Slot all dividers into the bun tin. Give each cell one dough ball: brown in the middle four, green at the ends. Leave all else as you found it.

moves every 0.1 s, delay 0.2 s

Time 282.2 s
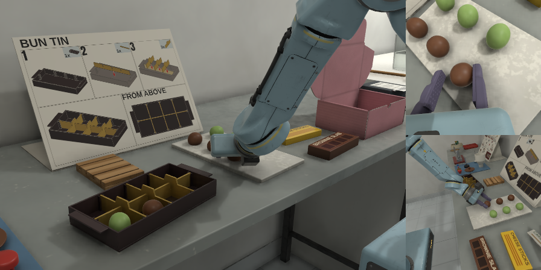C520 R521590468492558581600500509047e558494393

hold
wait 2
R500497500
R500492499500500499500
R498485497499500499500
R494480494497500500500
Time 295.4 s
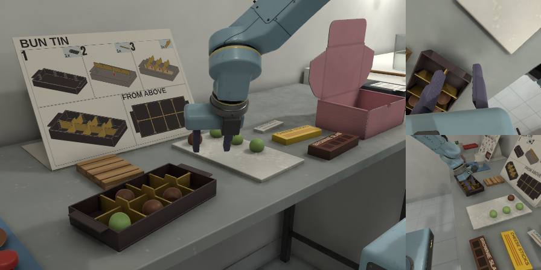C520 R513576444494590543599500512048e577476413

R533503543520499503500
R531504540518499503500e496504480
R528504537516499502500
R526504534515499502500
R523506531514499502500
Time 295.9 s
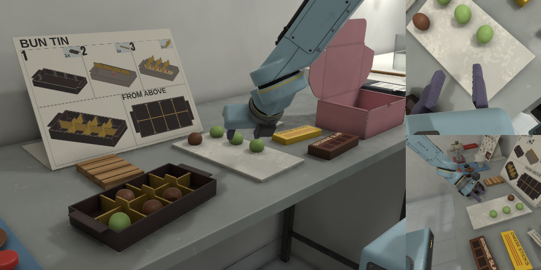C520 R530578466490571570599501514048e577476405

R516506523510499501500
R509505514506500500500
R505503507503500500500
hold
hold
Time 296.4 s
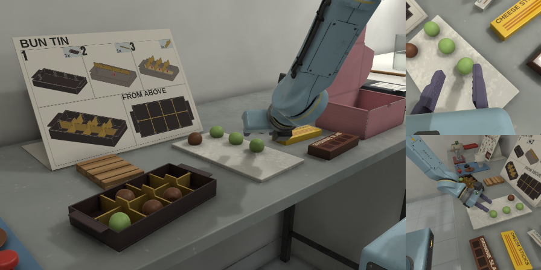C520 R538580477488559580599500515048e570481402

R499500500
R499504502
R499509505
R497514508
R496517510
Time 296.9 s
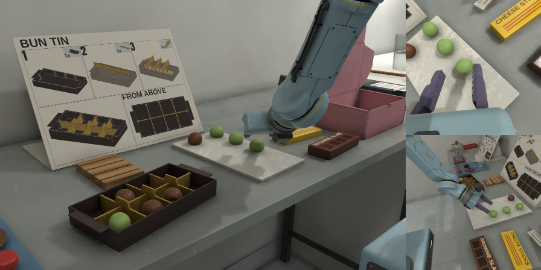C520 R537581478487558580599500515048e570482402

R496516509e483514505
R497513506500500501500e487511503
R498507503
R498504502
hold
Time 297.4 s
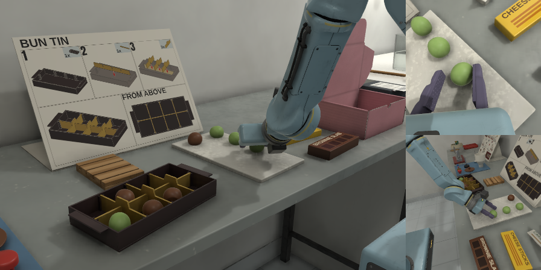C520 R536589482487558580599501515048e561488405

hold
R500500500500500500482
hold
hold
hold
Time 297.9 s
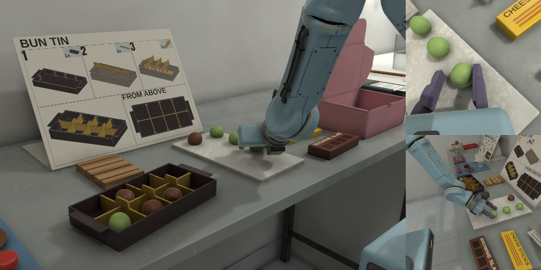C520 R535590483487558580599501515045e560489405

hold
hold
R500496500500500499500
R500492500
R498486497499500499500
R494481494498500499500
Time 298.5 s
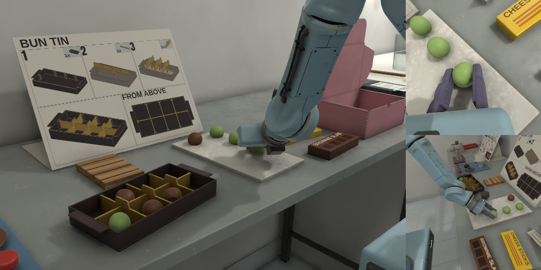C520 R535589483488558580599500515030e560489405

R487480487496500500500e521483498
R481482481494501499500e522482505
R474487474491501498500e518485512
R467492465488501498500e512490514
R463496460486501498500
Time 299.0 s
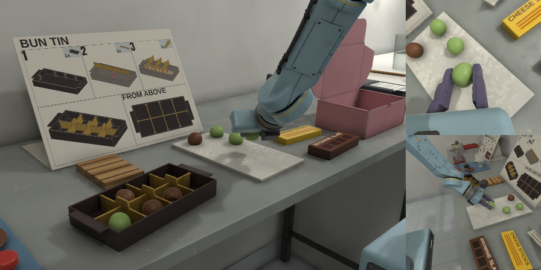C520 R530580477489563577599500515030e570481404

R461497458486500498500
R461498459486500498500
R461498458486501498500
R461499459486501498500
R461499458486501498500
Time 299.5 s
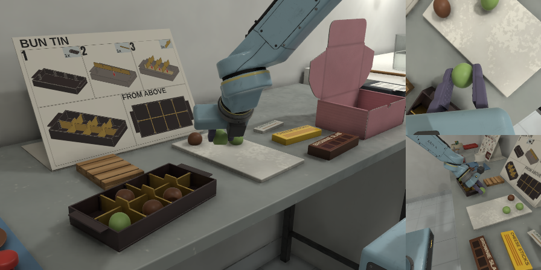C520 R510577456492580559599500514030e571479410

R461500459486501499500
R461500458486501499500
R461500458486501498500
R460501458486501498500
R461502459486501499500
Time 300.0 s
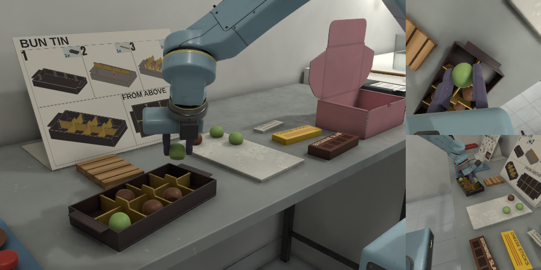C520 R489577432496593536599500512030e562487413

R461502459486501499500
R464503462487501499500
R468505466488501499500
R475505474491501499500
R483506483494501500500
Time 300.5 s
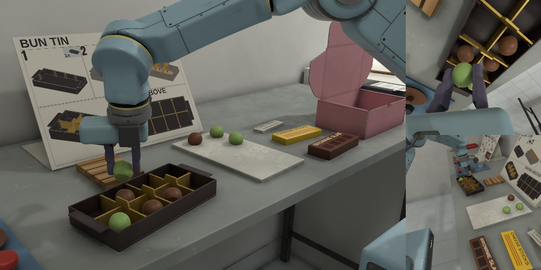C520 R467578407500600508599499511030e544507412

R491505491497500500500
hold
hold
hold
R500504500
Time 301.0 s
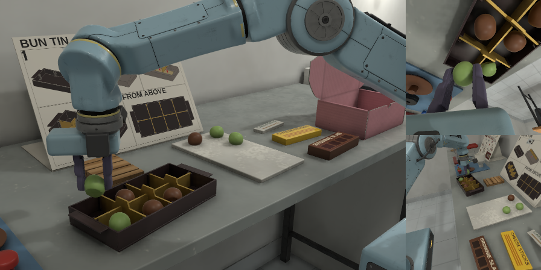C520 R461580401501600500599499511030e540513411

R501510499500501501500
R501515499
R501517500
R500519500
R500517499
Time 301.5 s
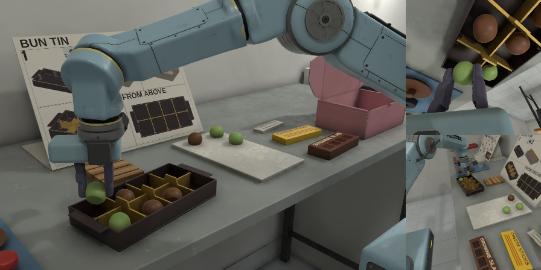C520 R461583400500600500600500510030e540514412

R500512499
R500507500500500500505
R500503500
hold
hold
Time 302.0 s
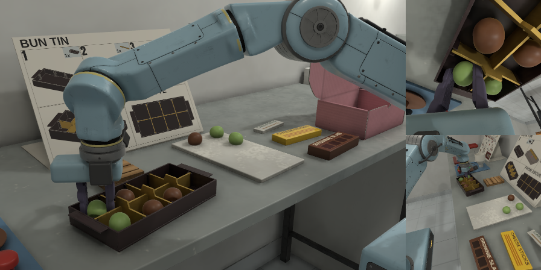C520 R461591400500600500600500510032e539516412

hold
hold
R500495500
R501489500
R501481500
R501475501
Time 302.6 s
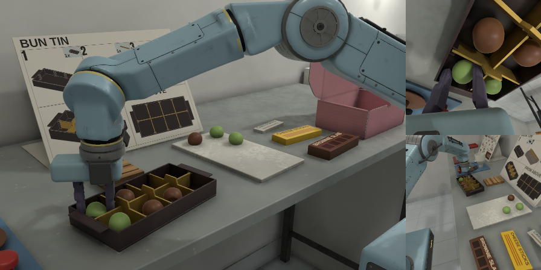C520 R461590400500600500600500509035e539516412

R502473503501500500500
R505476507502500500500
R512485516505499500500
R519493526508499501512
R526497536511500501500e521470501
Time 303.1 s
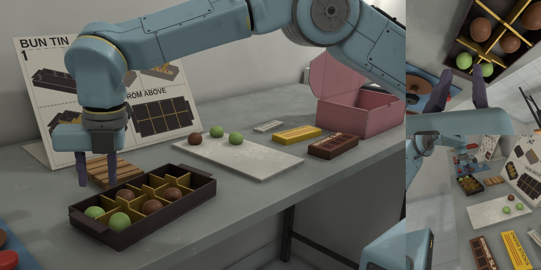C520 R464577404499600504599500510035e544508412

R531499543513500501500
R534499545514500501500
R534499546515499501500
R534499546515499501500
R535500547515499502500
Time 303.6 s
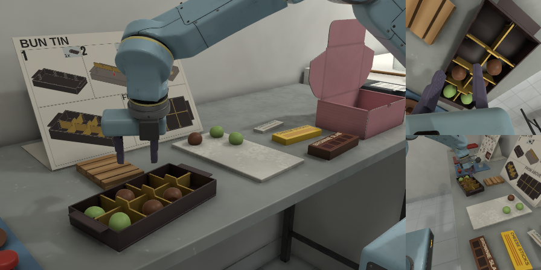C520 R478576424497597525599500510047e554495414

R534500547515500502500
R534501546515500501500
R534501545515499501500
R535502546515499502500
R534502545515500502500e507495490
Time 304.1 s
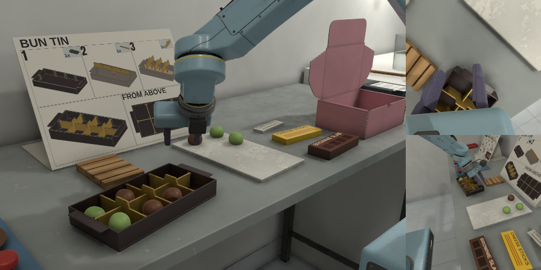C520 R497576450494586551599500511047e564484414

R533502546515500501500e502499488
R533503545515499501500
R533504545514499502500
R530504541513500502500
R524505534511500501500
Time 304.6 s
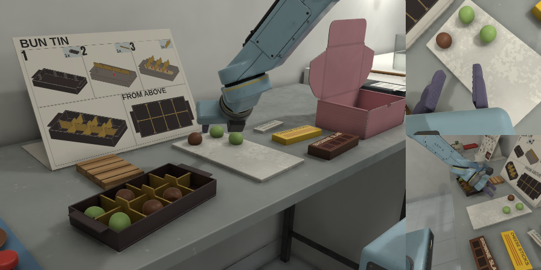C520 R515578475491569572599500513047e568482409

R517505524508500500500
R510504515505500500500
R504503508
hold
R500500500
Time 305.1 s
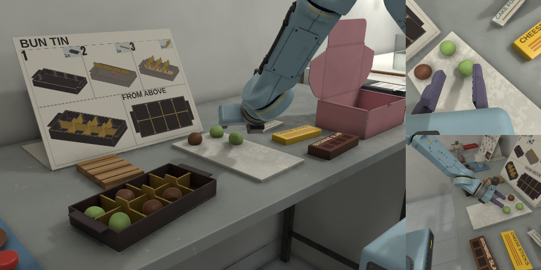C520 R525580490490557582599500513047e561488405

hold
hold
R500504501500500501500
R499509503
R498516506e486514501
R498519507
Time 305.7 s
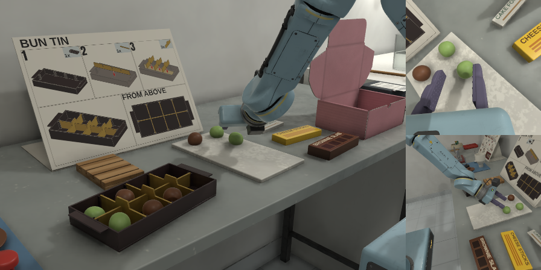C520 R525581490489556582599500513047e560488406

R497517506
R497512505
R498508504
R499504502
R499502500
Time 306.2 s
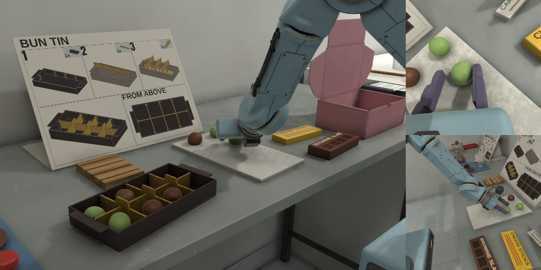C520 R524589493489556582599500513047e554495407

hold
R500500500500500500482
hold
hold
hold
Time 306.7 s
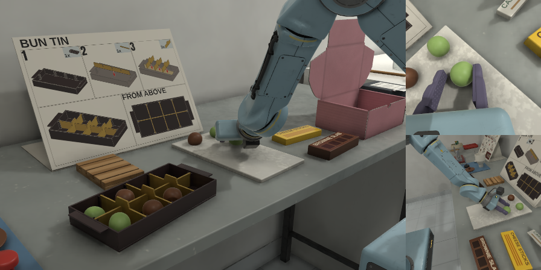C520 R524590494489556582599501513040e553496408

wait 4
R500497501
R500492500500500499500
R499485497499500499500
R497480492497500499500
R494479485493500499500e524475504
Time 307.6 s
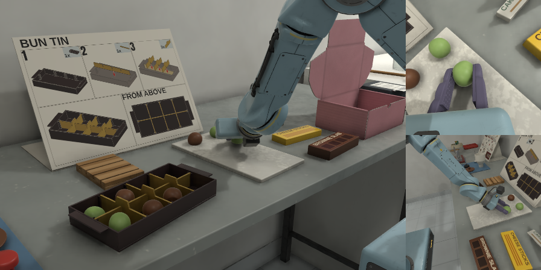C520 R524588494490557582599500513029e555494407

R491482476490500499500e529472512
R488487467487501499500
R485492458483501498500
R483495454481500497500
R484497453480500497500
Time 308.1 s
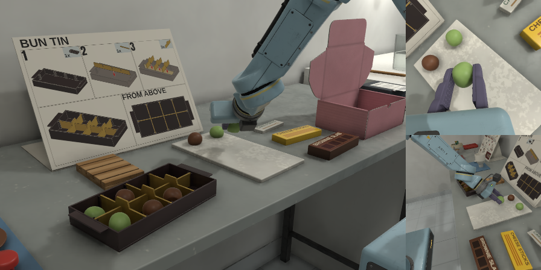C520 R520579483491568573599500512029e566483411

R484498453480501498500
R483499453480501498500
R483500453481501497500
R483500452480501497500
R483501453480501498500
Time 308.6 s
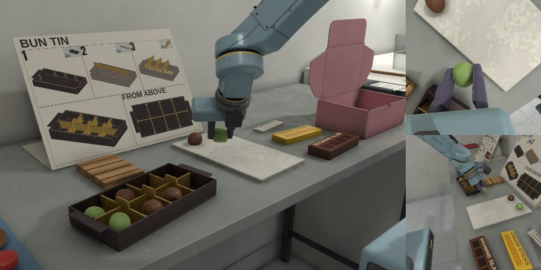C520 R510577455495591540599500512029e574478420

R484503455481501498500
R485505459483500498500
R488505466486500499500
R492506478490501499500
R496506488495501499500
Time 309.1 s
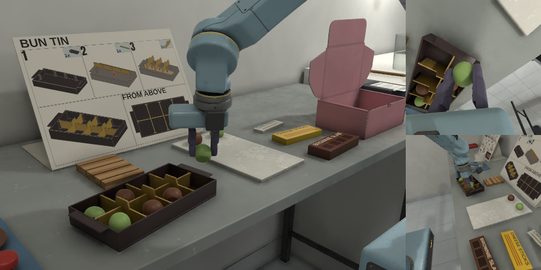C520 R502578432499599510599500511029e571480424

R498504495
R500502498499500500500
hold
R500500501
hold
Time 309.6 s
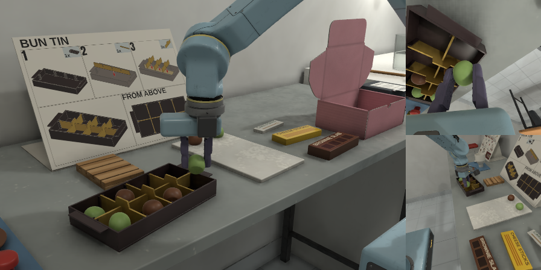C520 R500580425500600500599500511029e568482425

R499504501
R499509501
R499514501
R499517501
R499519501
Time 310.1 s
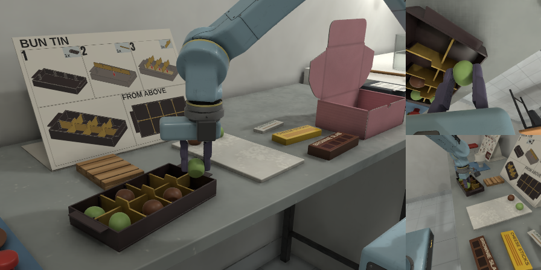C520 R500582425500600500599500510029e567483426

R499518501
R500512500
R501507500500500500506
R500503500
hold
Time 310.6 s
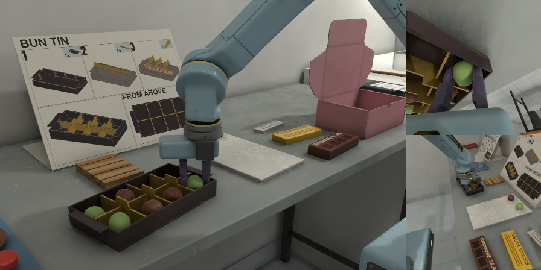C520 R500591426500600500599500510029e563487427

hold
hold
hold
R500495500
R501489500
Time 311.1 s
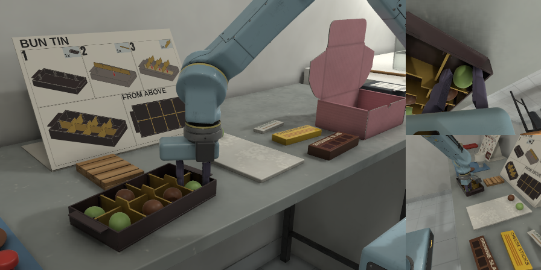C520 R500591426500600500599500510035e562487427

R501481500
R500475500
R500474502501500500500e512490494
R500477506503500501500
R500485514506500501500
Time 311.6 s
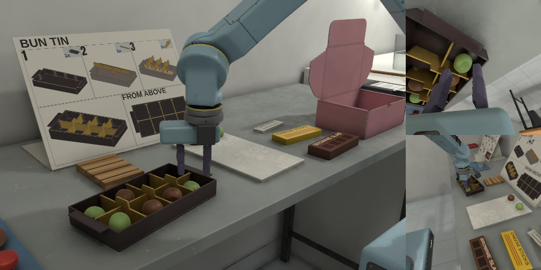C520 R500582426500600500599500510035e566484426

R501493524510499501512
R501498532515498501500
R501498537518498502500
R501499541519498502500
R501500542519497503500
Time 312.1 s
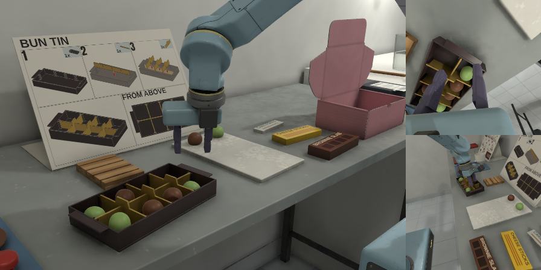C520 R500576438498598519599500512047e570481423

R501500542519497503500
R501500542520497503500
R501502541520498503500
R501503541519498503500
R501503541519497504500
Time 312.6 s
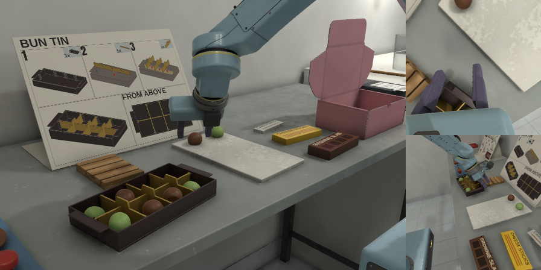C520 R501576463491583555599500517047e567482417

R501504540519497504500e481517477
R500505537518498504500
R500505533516498503500
R501506526512498502500
R500506517507499501500
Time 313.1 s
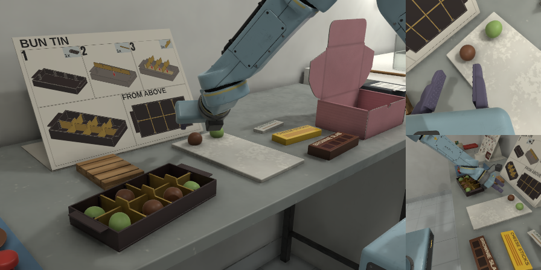C520 R501578482484562577598500521047e559489409

R500503509504499501500
hold
hold
hold
R499505502
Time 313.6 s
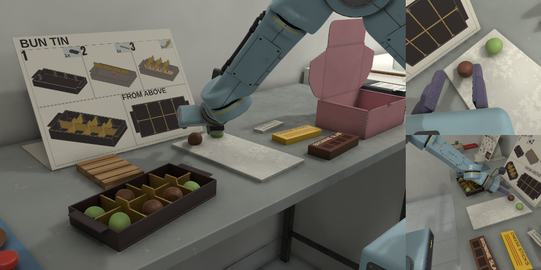C520 R501580488481554582597500523047e553496404

R499511504
R498517507
R497520508
R496518507
R496514506
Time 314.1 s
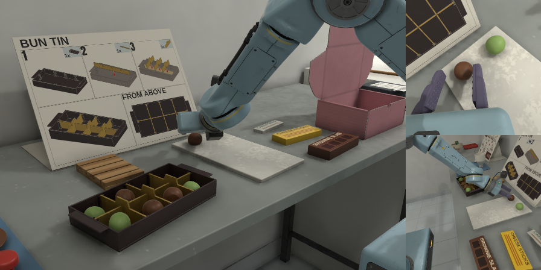C520 R500586491481554582597500522047e548502405

R497509504
R498505502
hold
hold
R500500500500500500482
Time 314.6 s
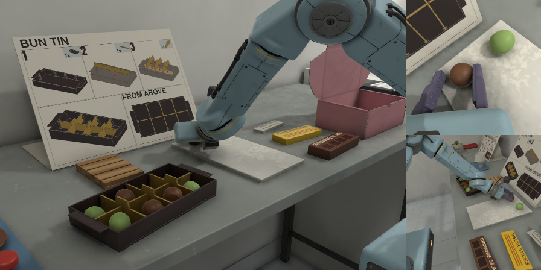C520 R499591493481554582597500523047e545506406

hold
hold
hold
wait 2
R500497500
R500492500
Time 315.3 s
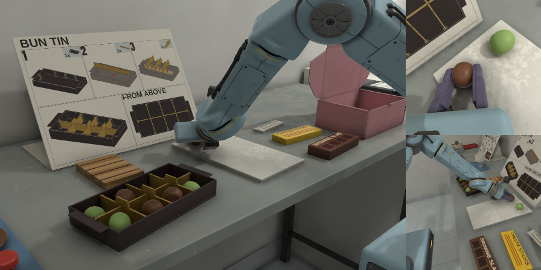C520 R499591493481554582597500523029e545506406

R500485497498501500500
R498479493497501499500
R495478484494501499500
R492481475490501498500
R489486465485502497500
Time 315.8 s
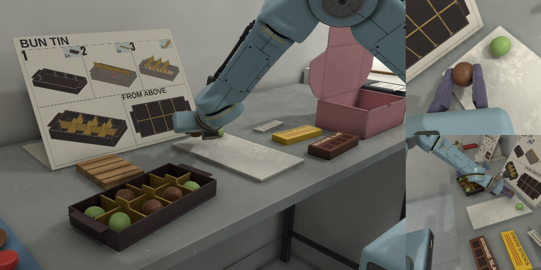C520 R498584491482557580598500522029e550500408

R488491459482502496500
R486495455481502496500
R486496453481503497500
R486498453481503497500
R486498453480503497500
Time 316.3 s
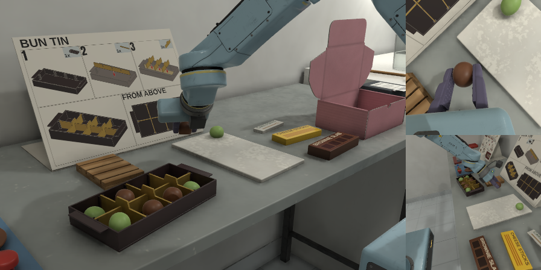C520 R492578470489579560598500518029e560489417

R486499455480503497500
R486500454481502497500
R486501454481502497500
R486502454481503497500
R487503458482503498500
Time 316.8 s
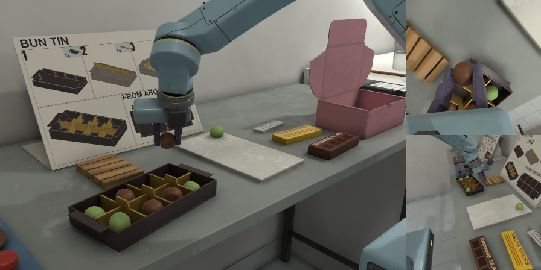C520 R485577444496596529599500514029e560489422

R489505464485502498500
R492506474489502498500
R494507483493501499500
R498504492496501500500
hold
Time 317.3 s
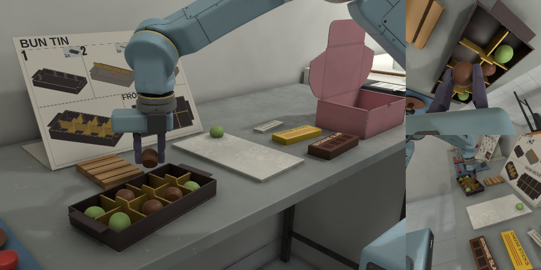C520 R479579424500600501599500510029e554495425

hold
hold
R500504500
R500509500
R500515499
R500519499
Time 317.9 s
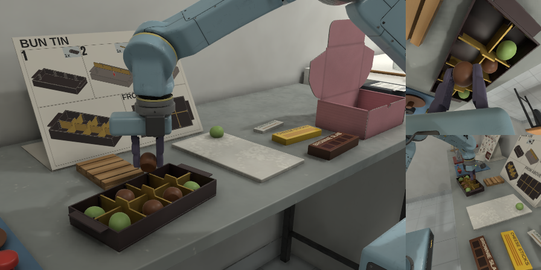C520 R479580423500600500600500510029e553496426

R501520499
R501518500501499500500
R500513500
R500508500500500500506
hold
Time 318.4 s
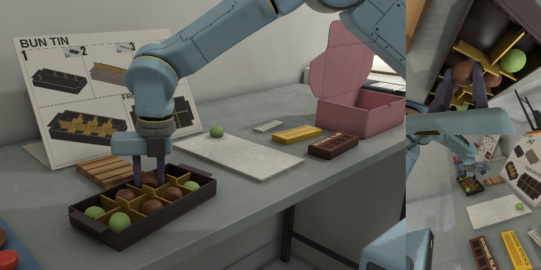C520 R479589423500600500599500510029e551498426

R500501501
hold
hold
hold
R500495500
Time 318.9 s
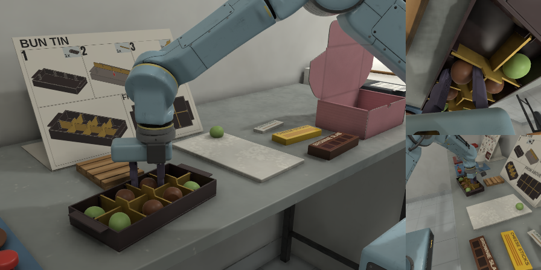C520 R479591423500600500599500510035e550499426

R500489500
R500481500
R501475500
R502473503501500501500
R504476508503500501500
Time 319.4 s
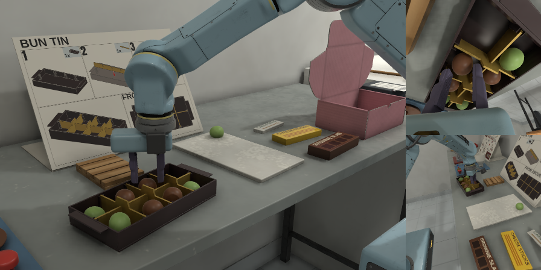C520 R479585423500600500599500510035e552498426

R508485518507500500500
R513494528510500500512
R519497540514500501500e513486494
R523498548518500502500
R524499551519500502500
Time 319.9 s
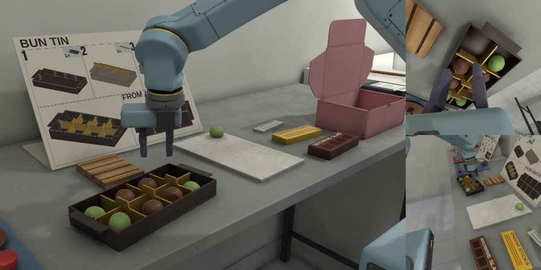C520 R483577433499599512599500510038e558491425

R524500552519500502500
R525500552520500502500
R525500551520499502500
R524501551520499502500
R524502552520500502500
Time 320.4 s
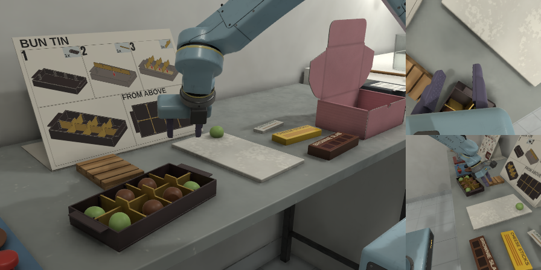C520 R497576461495588546599500510047e564485422

R524504552520500502500
R524504551519500502500e485513483
R522505545517500501500
R518506539515500501500
R512506528511500501500
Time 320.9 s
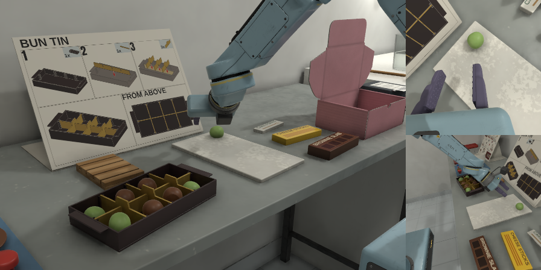C520 R510578490492566575599500510047e562486416

R508505518507500501500
R504502509
hold
R500500500
hold
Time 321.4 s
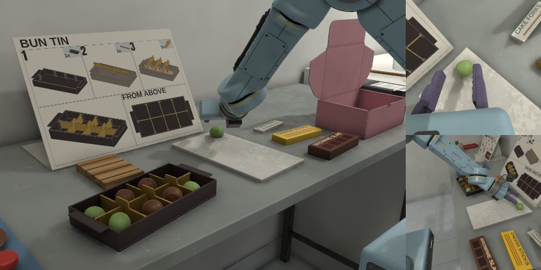C520 R515580501491555583599500510047e554495411

R499501500
R499504502
R499509504
R498515507
R497518509
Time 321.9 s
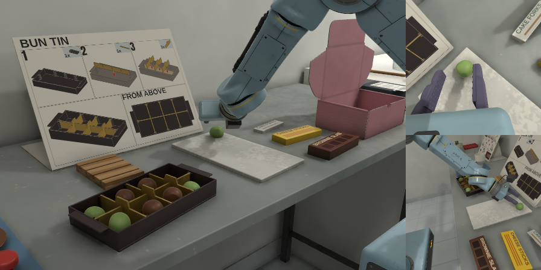C520 R514582502491555583599500510047e552496411

R497517508
R497513506
R497508503
R498505502
hold
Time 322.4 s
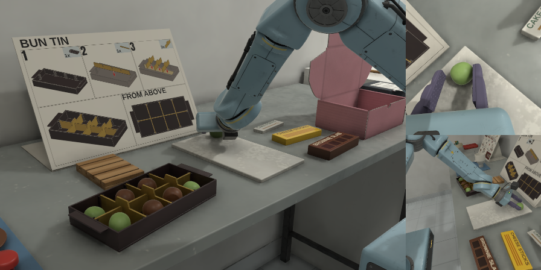C520 R513589505491555583599500510047e547503413

hold
R500499500500500499482
hold
hold
hold
